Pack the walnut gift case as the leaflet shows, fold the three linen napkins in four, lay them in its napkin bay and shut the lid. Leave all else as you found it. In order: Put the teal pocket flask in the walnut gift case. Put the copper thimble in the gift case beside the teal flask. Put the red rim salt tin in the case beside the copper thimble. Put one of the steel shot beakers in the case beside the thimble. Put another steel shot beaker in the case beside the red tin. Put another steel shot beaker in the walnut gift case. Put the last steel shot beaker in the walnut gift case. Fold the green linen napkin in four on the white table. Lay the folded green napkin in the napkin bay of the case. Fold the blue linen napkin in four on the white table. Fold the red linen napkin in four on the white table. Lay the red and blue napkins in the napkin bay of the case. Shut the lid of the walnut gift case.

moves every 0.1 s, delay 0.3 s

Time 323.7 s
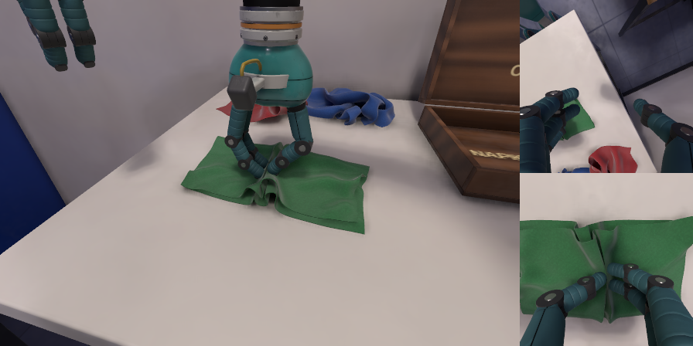C534 R503544321500600500405500532000t500492642i512509644m488510645e552452276 L449507321500600500429500570068t500543646i512458647m488458647e388435281 E514534

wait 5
R500500500
R500498500
R500495500t500515493i500487495
R500492500e499492498
R500491500
R500492499t500516492i500486494m500486494
R500493500
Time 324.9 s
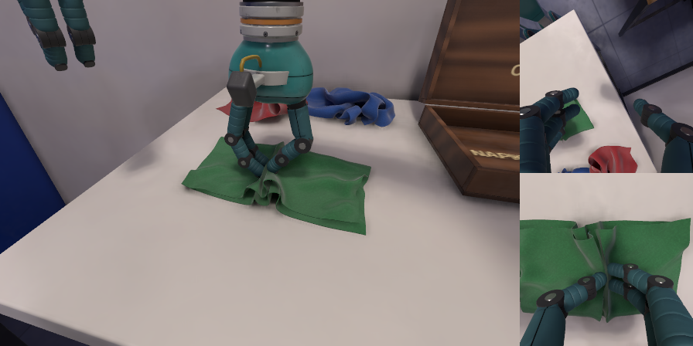C534 R503542321499600500405499532000t500492642i512509645m488509645e552450275 L449507321500600500429500570068t500543646i512458647m488458647e388434281 E514534

R500491501m500485494
R500491500i500485493
R500492499t500517491
R500492500m500485493
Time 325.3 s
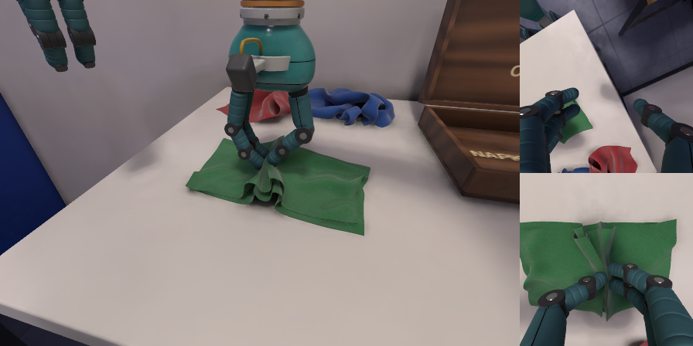C534 R499540324499600500406499534000t500493642i512509645m488509645e548449277 L445509325500600500431500572068t500543646i512458647m488458647e383436286 E514534

R500492500
R500493500
R500494500
hold
